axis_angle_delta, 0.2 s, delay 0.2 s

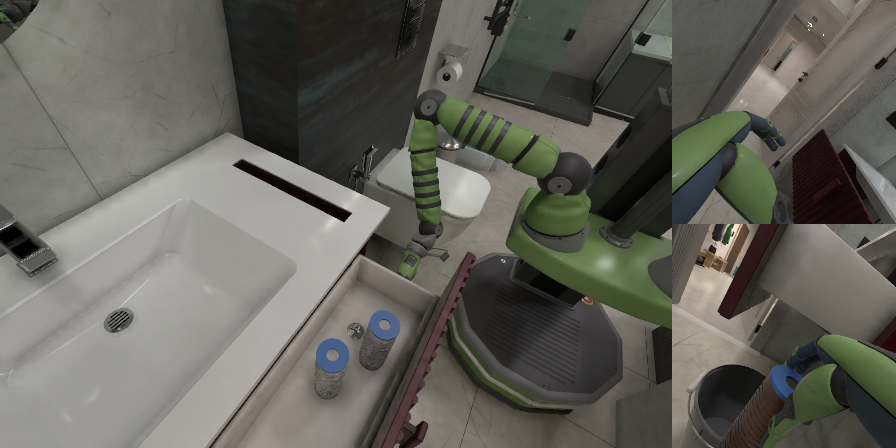R 379 -489 453, 40 -4 -91, 91 -9 40, 63, tips 15 3 147, 23 82 144, 6 80 144. L 529 6 894, 39 -86 -31, -91 -41 -2, 118, tips 15 27 141, 23 -110 144, 6 -110 144. Camera 976 -419 1359, -60 -32 -73, -54 84 7

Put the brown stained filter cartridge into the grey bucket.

right position: 0.0 0.0 -0.6; gripper: 4.8; thumb: 0.1 2.0 0.2; index: -0.2 -2.0 -0.3; middle: 0.0 -0.9 -0.2
left position: 0.0 0.0 -0.6; rotation: -0.78 -0.54 0.32 0.1
